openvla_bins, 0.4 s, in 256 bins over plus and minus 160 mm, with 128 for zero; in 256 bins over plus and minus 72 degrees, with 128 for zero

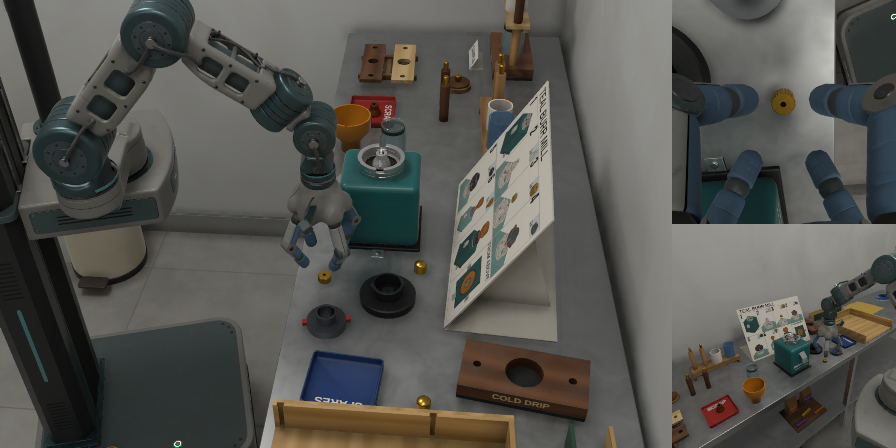R -24 48 1487, 3 77 64, -54 -52 66, 58, tips 0 -39 157, 39 0 157, 0 39 157, -39 0 158. Base. Camera 1057, -3 -77 -64

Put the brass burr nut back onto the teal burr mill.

129 144 141 128 128 128 81 128 132 128 123 128 128 128 124 128 133 128 128 128 128 128
